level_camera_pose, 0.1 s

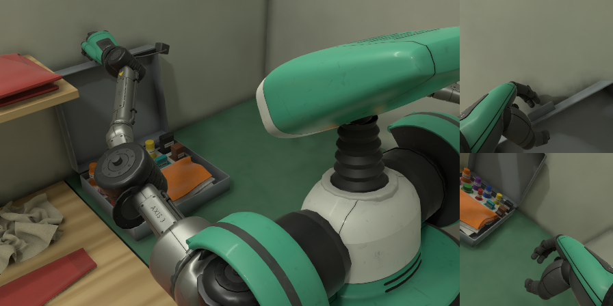R 155 618 1046, -12 99 4, -68 -11 72, 37, tips 15 21 125, 24 73 126, 6 73 125, -10 40 66, -21 39 59. L -319 462 1099, -33 70 63, 47 70 -53, 53, tips 15 -13 124, 23 -81 125, 6 -81 125, -10 -40 66, -21 -39 60. Base. Camera 789, 0 56 83, 100 0 0
R539654512488599504432489572037t500500500i500500500m500500500r500500500l500500500 L420615525467570563547570447053t500500500i500500500m500500500r500500500l500500500 B500500500

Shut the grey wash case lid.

R539655512 L420616525467570563547570447053
